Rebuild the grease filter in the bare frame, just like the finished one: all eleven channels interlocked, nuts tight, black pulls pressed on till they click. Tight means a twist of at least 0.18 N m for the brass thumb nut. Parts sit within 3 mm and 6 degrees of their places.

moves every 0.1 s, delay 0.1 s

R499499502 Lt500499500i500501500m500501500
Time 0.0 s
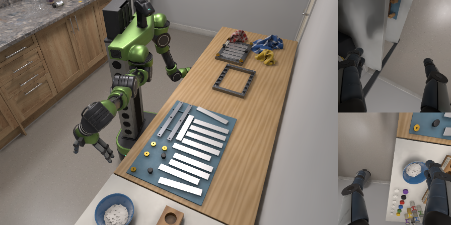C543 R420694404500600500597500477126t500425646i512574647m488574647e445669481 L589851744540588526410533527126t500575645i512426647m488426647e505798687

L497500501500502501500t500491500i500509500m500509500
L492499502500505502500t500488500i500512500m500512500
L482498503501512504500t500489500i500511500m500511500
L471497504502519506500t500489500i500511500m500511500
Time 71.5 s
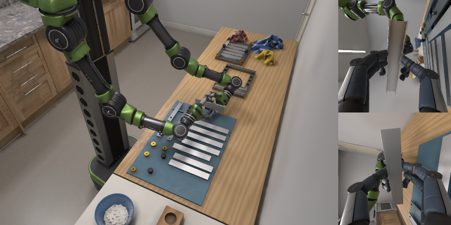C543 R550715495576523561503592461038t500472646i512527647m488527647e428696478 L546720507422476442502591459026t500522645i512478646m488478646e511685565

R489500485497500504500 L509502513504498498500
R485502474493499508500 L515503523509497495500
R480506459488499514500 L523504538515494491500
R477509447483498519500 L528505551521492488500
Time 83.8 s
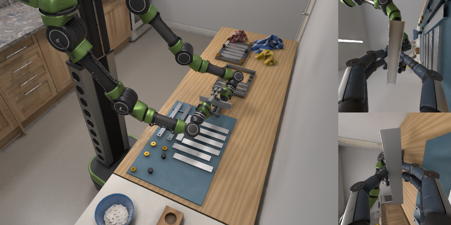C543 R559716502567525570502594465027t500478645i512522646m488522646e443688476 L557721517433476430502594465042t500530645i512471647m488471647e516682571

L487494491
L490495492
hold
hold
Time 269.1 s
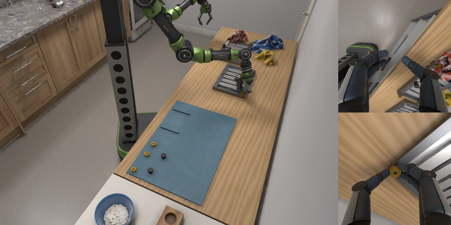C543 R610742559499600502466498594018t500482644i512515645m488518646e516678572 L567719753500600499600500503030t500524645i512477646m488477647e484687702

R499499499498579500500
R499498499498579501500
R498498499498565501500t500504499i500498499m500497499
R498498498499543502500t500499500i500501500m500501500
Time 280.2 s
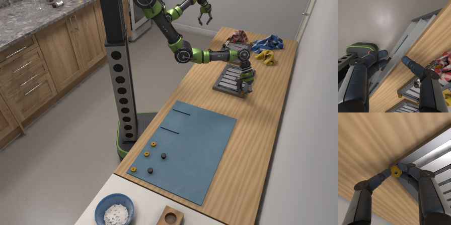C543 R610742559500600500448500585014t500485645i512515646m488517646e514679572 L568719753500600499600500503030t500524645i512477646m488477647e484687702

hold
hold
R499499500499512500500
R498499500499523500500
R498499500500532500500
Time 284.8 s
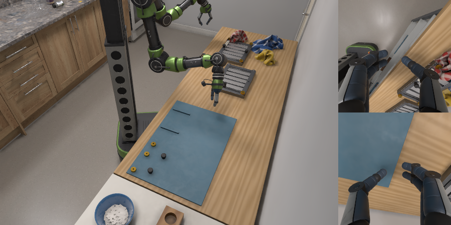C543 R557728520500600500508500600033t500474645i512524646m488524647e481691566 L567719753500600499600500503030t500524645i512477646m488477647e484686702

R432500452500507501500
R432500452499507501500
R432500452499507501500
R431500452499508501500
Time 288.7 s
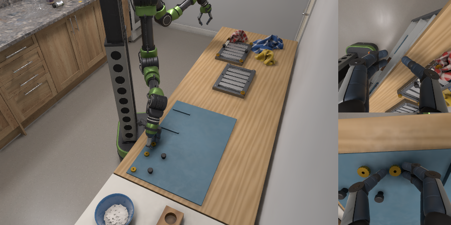C543 R475747460500600500539500592033t500474645i512524646m488524647e467692562 L567719753500600500600500503030t500524645i512477646m488477647e484686702

Rt500504500i500496500m500495500
hold
Rt500504500i500495500m500495500
Rt500504500i500495500m500494500
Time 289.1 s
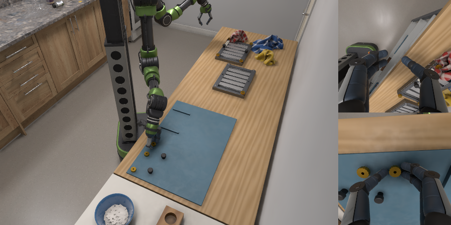C543 R475747460500600500539500592027t500477645i512522646m488521647e467692562 L567719753500600500600500503030t500524645i512477646m488477647e484686702

Rt500504500i500496500m500495500
Rt500504500i500495500m500494500
Rt500501500i500499500m500499500
Rt500505498i500496499m500496498
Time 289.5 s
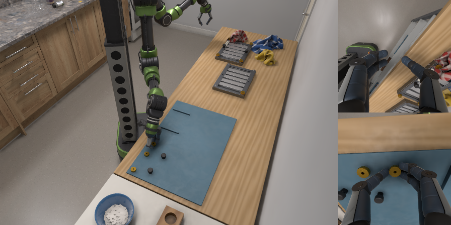C543 R475747460500600500539500592020t500480646i512518647m488517647e467692562 L567719753500600500600500503030t500524645i512477646m488477647e484686702

Rt500510496i500493497m500492497
Rt500513495i500490496m500490496
hold
Rm500490496
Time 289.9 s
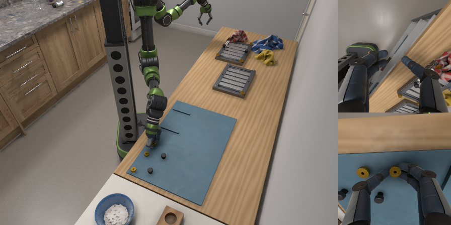C543 R475747460500600500539500592018t500481645i512517646m488515647e467692562 L567719753500600500600500503030t500524645i512477646m488477647e484686702

hold
hold
R499498500
R499495500
R500490500
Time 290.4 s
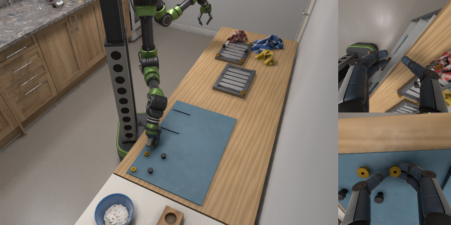C543 R475747460500600500539500592017t500482645i512517646m488515646e467692562 L567719753500600500600500503030t500524645i512477646m488477647e484686702

R502483500500499500500
R510477500501497500500
R520473501501494500500
R537472502501489500500
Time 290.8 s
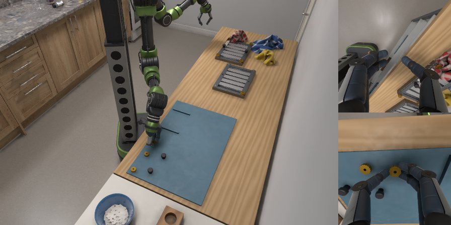C543 R476743460500600500539500592017t500482645i512517646m488515646e467692561 L567719753500600500600500503030t500524645i512477646m488477647e484686702

R552474503500485500500
R565477506500481500500
R572480509500479500500
R575483514501478499500
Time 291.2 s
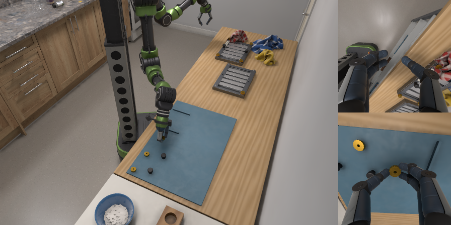C543 R490735461499600500526500597017t500482645i512517646m488515646e469692560 L567719753500600500600500503030t500524645i512477646m488477647e484686702

R576485518501478499500
R576488522501478499500
R575492526501478499500
R574496531501478499500
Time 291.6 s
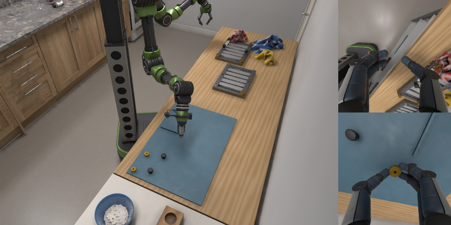C543 R513730466499600500502500600017t500482645i512517646m488515646e473691557 L568719753500600500600500503030t500524645i512477646m488477647e484686702

R572498535501478499500
R570499539500478499500
R568499543500478499500
R566499546500478499500
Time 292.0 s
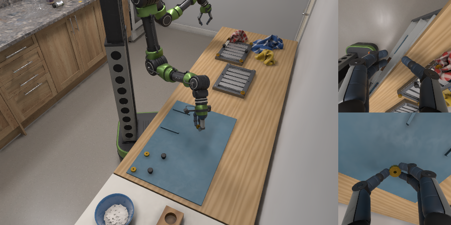C543 R536729476499600501479499598017t500482645i512517646m488515646e478691557 L568719753500600500600500503030t500524645i512477646m488477647e484686702

R564499549501479499500
R561499553501479499500
R558499556501479499500
R555499559501479499500
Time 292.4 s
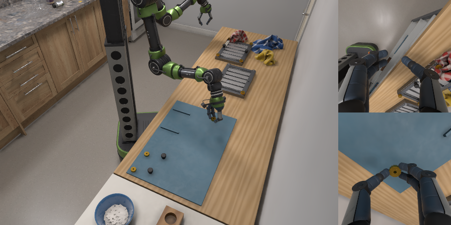C543 R557729491499600501457499590017t500482645i512517646m488515646e483690558 L567719753500600500600500503030t500524645i512477646m488477647e484686702

R552499561500479499500
R549499564500479499500i500489496m500491497
R545499567500479500500
R542499569501479500500
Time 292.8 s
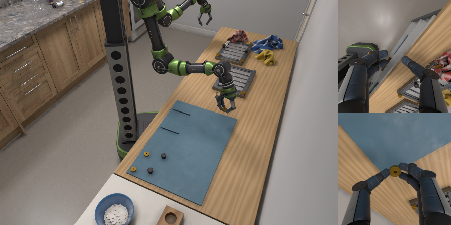C543 R574729509499600500438499578017t500482645i512517646m488515646e487690560 L567719753500600500600500503030t500524645i512477646m488477647e484686702

R539499571501480500500
R535498573501480499500
R531498574501480499500
R527499576501480499500
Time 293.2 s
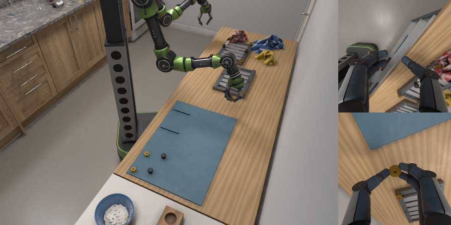C543 R587729531498600500422499563017t500482645i512517646m488515646e492689564 L567719753500600500600500503030t500524645i512477646m488477647e484686702

R524498577501480499500
R520498578501480499500
R517498579501480500500
R512498580501480500500
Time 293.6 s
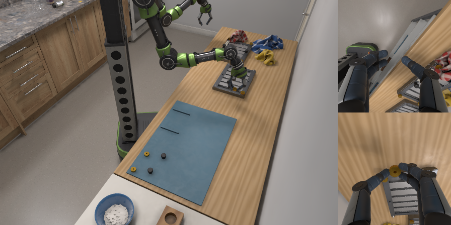C543 R595729555499600500410499545017t500482645i512517646m488515646e495688569 L567719753500600500600500503030t500524645i512477646m488477647e484687702

R509498580501480500500
R505498581501480499500
R501498581501481499500
R497498581500481499500
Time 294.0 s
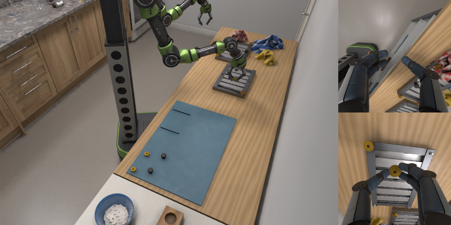C543 R599729580499600500403499524017t500482645i512517646m488515646e497687574 L567719753500600500600500503030t500524645i512477646m488477647e484687702

R493498580500481500500
R490497580501481500500
R486497579501481500500
R482497579501481500500
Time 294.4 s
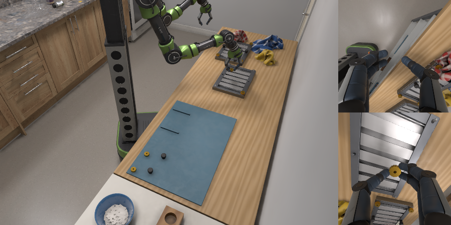C543 R598728605499600499400499504017t500482645i512517646m488515646e498686581 L567719753500600499600500503030t500524645i512477646m488477647e484687702

R478498578501481500500
R475498577501481500500
R472497576501481500500
R468496574501481499500
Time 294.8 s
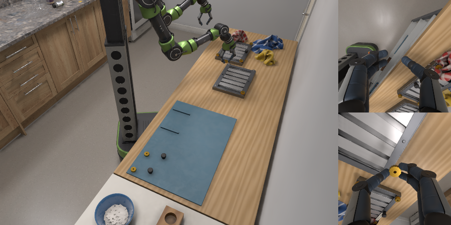C543 R592728629499600500401499484017t500482645i512517646m488515646e499685588 L567719753500600499600500503030t500524645i512477646m488477647e484687702

R465497572501482499500
R465497565501483500500
R468497557501485500500
R474497543501488500500
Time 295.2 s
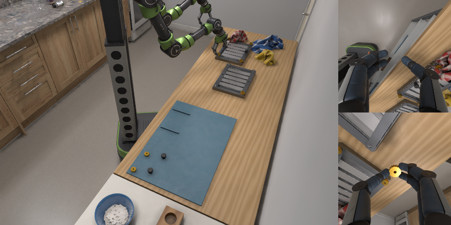C543 R582727652500600500406500465017t500482645i512517646m488515646e497684595 L567719754500600499600500503030t500524645i512477646m488477647e484687702

R481498530501492500500
R488499517
hold
hold
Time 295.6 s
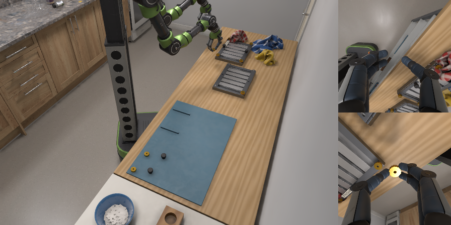C543 R575727664500600500411500455017t500482645i512517646m488515646e496683598 L567719754500600499600500503030t500524645i512477646m488477647e484687702

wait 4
R499499498
R500498497
hold
hold
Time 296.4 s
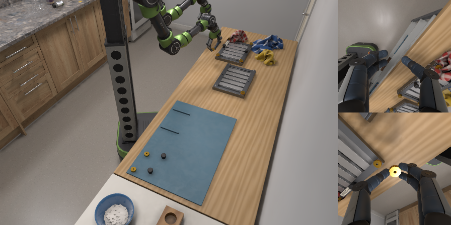C543 R575727665500600500411500455017t500482645i512517646m488515646e496683599 L567719753500600499600500503030t500524645i512477646m488477647e484687702

R499499499
hold
hold
B499497496
B498489484
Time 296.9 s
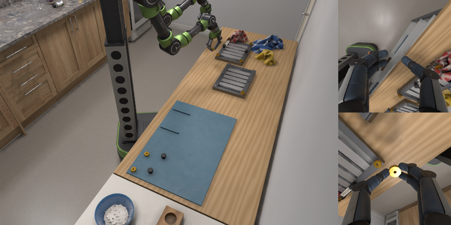C543 R575726665500600500411500455017t500482645i512517646m488515646e496683599 L567719753500600499600500503030t500524645i512477646m488477647e484687702

B495477466
B492466450
B489458439
B488454433
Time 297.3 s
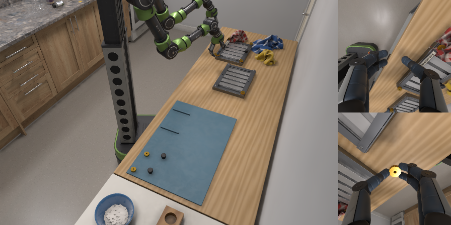C543 R577727640500600500407500464017t500482645i512517646m488515646e492684585 L579719729500600499600500493030t500524645i512477646m488477647e489687689

B488453432
B489457438
B491465448
B494476463
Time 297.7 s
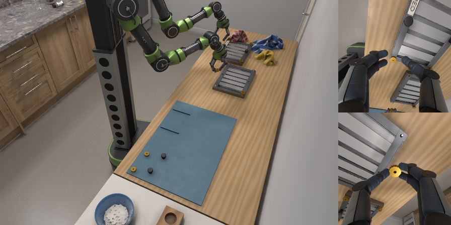C543 R573726594500600501402500483017t500482645i512517646m488515646e479683558 L591718681500600500597500474030t500524645i512477646m488477647e496687660

B497488480
hold
hold
R500500502499499500500
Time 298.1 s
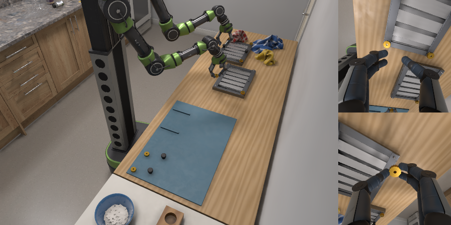C543 R570726583500600501401500488017t500482645i512517646m488515646e474683548 L594719669500600500595500469030t500524645i512477646m488477647e498686650

hold
hold
hold
hold
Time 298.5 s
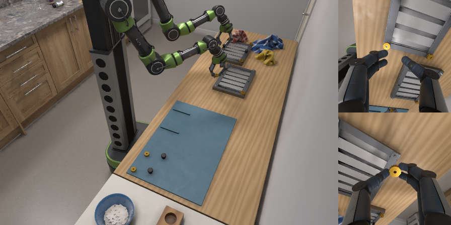C543 R571727584500600500401500487017t500482645i512517646m488515646e474683549 L594719670500600499595500469030t500524645i512477646m488477647e498687650

hold
hold
Ri500488495m500492497
hold
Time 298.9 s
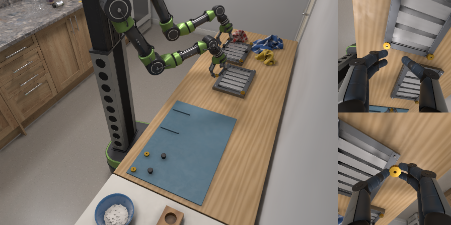C543 R571727584500600500401500487017t500482645i512517646m488515646e474683549 L594719670500600499595500469030t500524645i512477646m488477647e498686650

hold
R498519491
R498537486
R498541486
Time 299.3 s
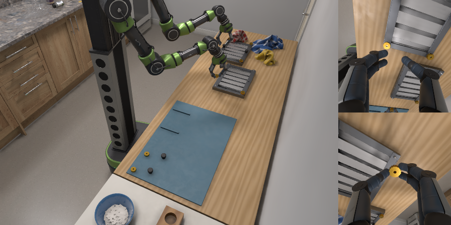C543 R571729583500600500401500487017t500481645i512516646m488515646e474683548 L594719670500600499595500469030t500524645i512477646m488477647e498687650

R498531491
R499517495
R498510497
R498505498500500499500
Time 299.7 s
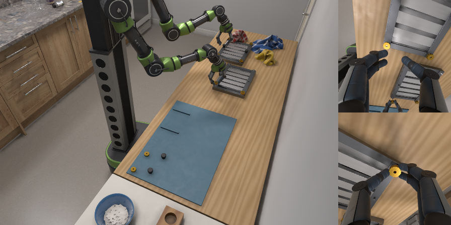C543 R571739580500600500401500487017t500481645i512516646m488515646e472684547 L594719670500600499595500469030t500524645i512477646m488477647e498687650

hold
R498501500
R499500501
R500501501
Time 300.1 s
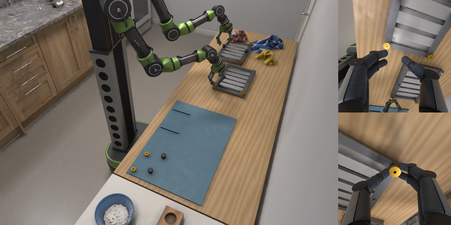C543 R570740580500600500401500487017t500481645i512516646m488515646e472685546 L594719670500600499595500469030t500524645i512477646m488477647e498687650

R500501500
R500502499
R499502499
R498502499
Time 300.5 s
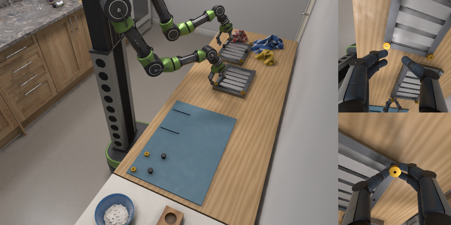C543 R571740580500600500401500487017t500481645i512516646m488515646e472685547 L594719670500600499595500469030t500524645i512477646m488477647e498687650

R498502499
hold
hold
R499500499
